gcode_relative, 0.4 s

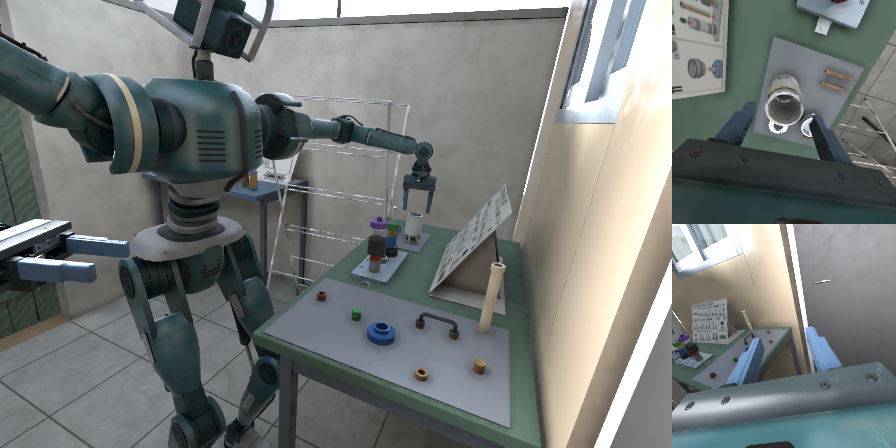R 320 -361 267, 82 57 -4, 57 -82 0, 56. L 318 665 135, 2 0 -100, -97 -22 -1, 73. Base. Camera 759 -516 458, -53 79 -31, 82 57 7

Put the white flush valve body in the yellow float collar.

T2 G91 G1 X-1.9 Y-0.2 Z-16.2 A0.0 B0.0 C0.0 S34.2
